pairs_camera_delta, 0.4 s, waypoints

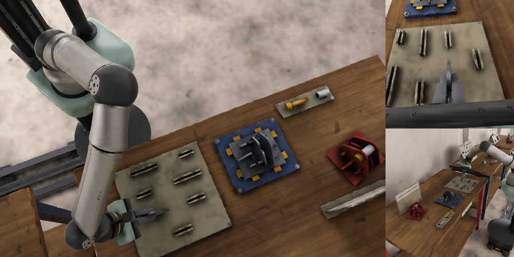R -125 252 940, 64 0 77, 38 87 -32, 6. Camera 1045, 0 -34 -94

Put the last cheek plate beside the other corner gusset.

position x=+4 y=-10 z=-24 rotation rx=+0.1 ry=+0.5 rz=+2.0 grip=-6
